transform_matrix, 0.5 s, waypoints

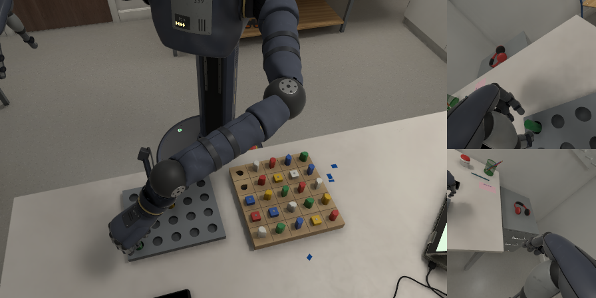R 475 -295 1062, 0 0 -100, 100 0 0, 96, tips 15 -12 123, 21 106 124, 4 106 125, -13 107 122, -28 104 102. L 703 63 804, 0 0 -100, -72 70 0, 18, tips 15 -24 124, 15 -70 125, 7 -44 74, -10 -40 66, -21 -39 60. Camera 944 346 1526, -60 -18 -78, -30 96 1
right matrix: 0.001 1.000 -0.001 0.475 1.000 -0.001 0.001 -0.295 0.001 -0.001 -1.000 1.062; gripper: 0.096; thumb: 0.015 -0.012 0.123; index: 0.021 0.106 0.124; middle: 0.004 0.106 0.125; ring: -0.013 0.107 0.122; little: -0.028 0.104 0.102
left matrix: -0.699 -0.715 0.002 0.703 -0.715 0.699 -0.002 0.063 0.000 -0.003 -1.000 0.804; gripper: 0.018; thumb: 0.015 -0.024 0.124; index: 0.015 -0.070 0.125; middle: 0.007 -0.044 0.074; ring: -0.010 -0.040 0.066; little: -0.021 -0.039 0.060

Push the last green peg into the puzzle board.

right matrix: 0.001 1.000 -0.002 0.475 1.000 -0.001 0.001 -0.294 0.001 -0.002 -1.000 1.062
left matrix: -0.715 -0.699 0.005 0.704 -0.699 0.715 -0.002 0.063 -0.002 -0.005 -1.000 0.787; gripper: 0.004; thumb: 0.015 -0.032 0.125; index: 0.015 -0.059 0.126
